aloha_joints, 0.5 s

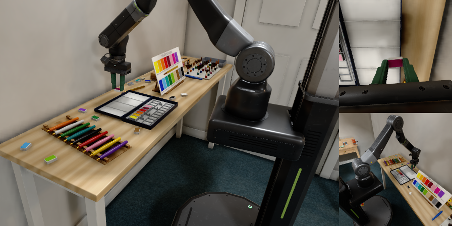R joints 4 57 75 0 47 -91, 624 -102 72, 1 0 -100, 100 -6 1, 31. Torso joints 480. Base. Camera 98 857 497, 24 -86 -45, -95 -31 7
[0.066, 0.995, 1.316, 0.004, 0.818, -1.583, 0.28, 0.480, 0.000, 0.000, 0.000]

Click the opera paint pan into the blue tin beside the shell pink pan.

[0.097, 0.858, 1.680, 0.004, 0.600, -1.564, 0.01, 0.480, 0.000, 0.000, 0.000]
